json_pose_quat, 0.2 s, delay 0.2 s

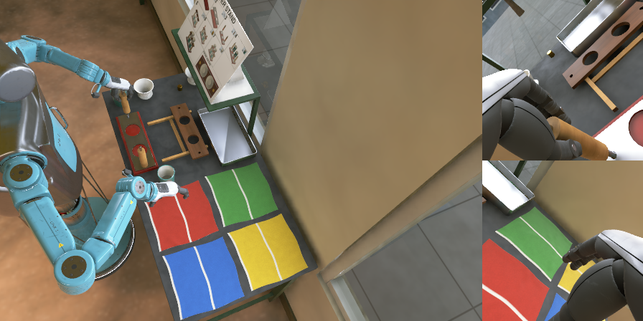R 404 -317 263, 0 0 -100, 100 0 0, 96, tips 15 -12 123, 21 106 124, 4 106 125. L 377 251 161, 0 0 -100, -100 0 0, 21, tips 13 -27 124, 16 -63 124, 4 -64 125. Base. Camera 312 -867 1500, 28 42 -86, 92 -39 10
{"right": {"position": [0.404, -0.317, 0.263], "rotation": [0.000, -0.707, -0.707, 0.000], "gripper": 0.096, "thumb": [0.015, -0.012, 0.123], "index": [0.021, 0.106, 0.124], "middle": [0.004, 0.106, 0.125]}, "left": {"position": [0.377, 0.251, 0.161], "rotation": [0.002, -0.708, 0.707, -0.001], "gripper": 0.021, "thumb": [0.013, -0.027, 0.124], "index": [0.016, -0.063, 0.124], "middle": [0.004, -0.064, 0.125]}, "base": [0.000, 0.000, 0.000]}

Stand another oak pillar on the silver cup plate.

{"left": {"position": [0.377, 0.250, 0.156], "rotation": [-0.001, -0.707, 0.707, 0.000], "gripper": 0.006, "thumb": [0.015, -0.065, 0.107], "index": [0.020, -0.039, 0.115], "middle": [0.004, -0.050, 0.119]}}
